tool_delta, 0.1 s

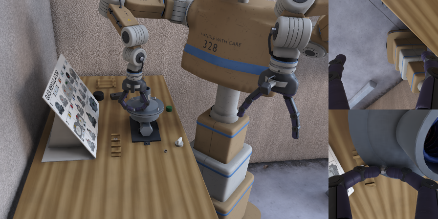R -89 595 1018, 0 100 0, 100 0 -10, 9, tips 0 -13 129, 0 12 130. L 290 393 646, 0 100 0, -78 0 63, 126, tips 0 75 146, 0 -74 147. Base. Camera 714, 3 49 87, 100 -5 0

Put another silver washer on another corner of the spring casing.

R500500501500500500491t500504498i500493497 L500500500 B500500500
